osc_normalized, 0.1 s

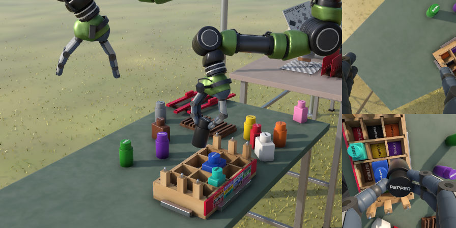R 439 -50 978, 24 7 -97, 86 -48 18, 26, tips 0 -22 144, 12 21 146, -12 22 146. L 737 88 1164, 17 -2 -99, -92 -36 -15, 126, tips 0 75 145, 12 -74 147, -12 -74 147. Base. Camera 310 1200 1529, 17 -91 -39, -98 -18 -1

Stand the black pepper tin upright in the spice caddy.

[0.028, 0.167, -0.023, -0.028, 0.062, -0.064, 0.81, 0.000, 0.000, 0.000, 0.000, 0.000, 0.000, 0.000, 0.000, 0.000, 0.000, 0.000, 0.000, 0.000, 0.000, 0.000, -1.00, 0.000, 0.000, 0.000, 0.000, 0.000, 0.000, 0.000, 0.000, 0.000, 0.000, 0.000, 0.000]
